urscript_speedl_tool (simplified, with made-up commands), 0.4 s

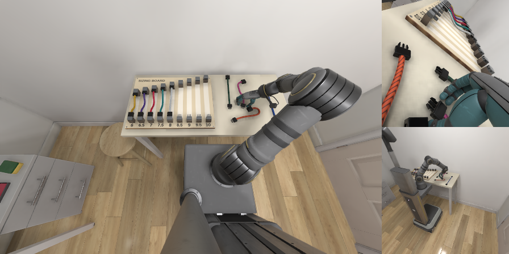R 296 603 409, -1 100 0, -95 -1 31, 36, tips 13 15 104, 18 63 106, 3 64 105. Base. Head 0 66. Camera 1415, 0 91 41, 100 0 0

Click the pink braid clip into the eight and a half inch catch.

speedl(in_tool([0.000, 0.000, 0.000, 0.00, 0.00, 0.00]), a=5)
rq_move(169)
set_thumb([-0.002, 0.013, 0.000])
set_index([0.000, -0.009, -0.001])
set_middle([0.000, -0.012, 0.000])
set_base([0.000, 0.000, 0.000])
set_head([0.00, 0.00])
